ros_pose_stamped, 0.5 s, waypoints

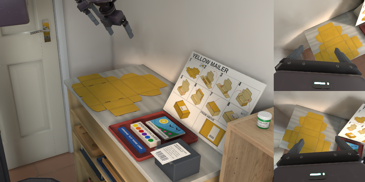R 511 -130 341, 49 14 -86, 36 -93 6, 110. L 525 168 345, 54 -18 -82, -47 -87 -12, 110. Base. Camera -124 -1415 748, 44 79 -44, 87 -49 0
right_pose: {position: {x: 0.5110, y: -0.1300, z: 0.3408}, orientation: {x: -0.946, y: -0.187, z: -0.265, w: 0.021}}
right_gripper: {position: 0.1100}
left_pose: {position: {x: 0.5253, y: 0.1675, z: 0.3452}, orientation: {x: 0.921, y: -0.251, z: 0.298, w: 0.018}}
left_gripper: {position: 0.1100}
base: {forward: 0.0000, left: 0.0000, turn_left: 0.000}

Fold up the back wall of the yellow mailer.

right_pose: {position: {x: 0.5109, y: -0.1300, z: 0.3405}, orientation: {x: -0.946, y: -0.187, z: -0.265, w: 0.021}}
left_pose: {position: {x: 0.5120, y: 0.1936, z: 0.3397}, orientation: {x: 0.946, y: -0.184, z: 0.266, w: 0.019}}
